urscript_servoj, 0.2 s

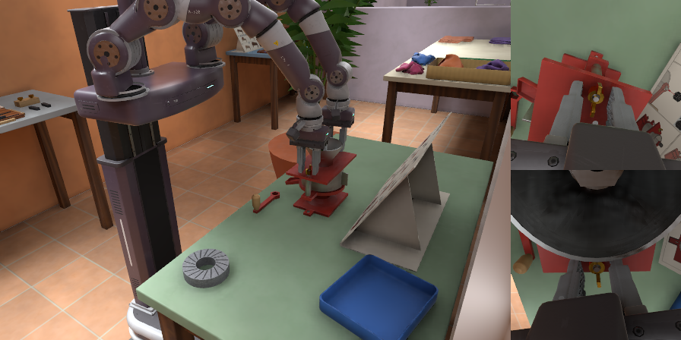R joints -26 54 26 65 0 36 -66, 491 20 155, 0 0 -100, 100 4 0, 29. L joints 1 49 30 70 0 31 90, 515 201 155, 0 0 -100, 100 2 0, 29. Torso joints 849. Base. Camera 804 -874 622, -43 79 -44, 89 46 -4
servoj([-0.4519, 0.9399, 0.4544, 1.1260, -0.0021, 0.6203, -1.1597]) # right
rq_move(175) # right
servoj([0.0256, 0.8561, 0.5186, 1.2231, -0.0017, 0.5409, 1.5704]) # left
rq_move(175) # left
set_torso([0.849])
set_base([0.000, 0.000, 0.0000])

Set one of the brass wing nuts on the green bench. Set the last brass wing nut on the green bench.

servoj([-0.4501, 0.9288, 0.4593, 1.1343, 0.0030, 0.6112, -1.1307]) # right
servoj([0.0258, 0.8526, 0.5170, 1.2244, -0.0005, 0.5457, 1.5343]) # left
set_base([0.000, 0.000, -0.0001])
